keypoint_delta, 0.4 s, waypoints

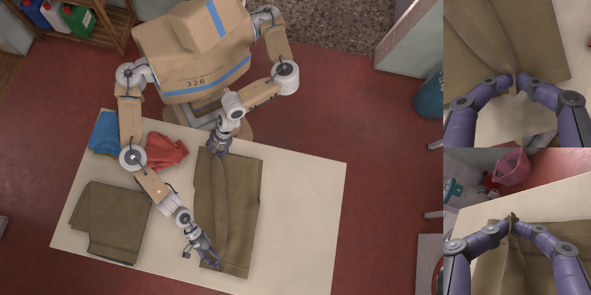R -18 1209 -118, 50 44 -74, -68 73 -2, 1, tips 0 -15 145, 0 3 144. L -21 1224 329, -22 94 -26, -91 -10 40, 0, tips 0 6 144, 0 -10 146. Base. Camera 1263, 0 96 27, 100 0 0

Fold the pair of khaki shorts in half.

R484502503519478500480521499t500488501i500524502 L496506500444483519496503496t500521501i500484501
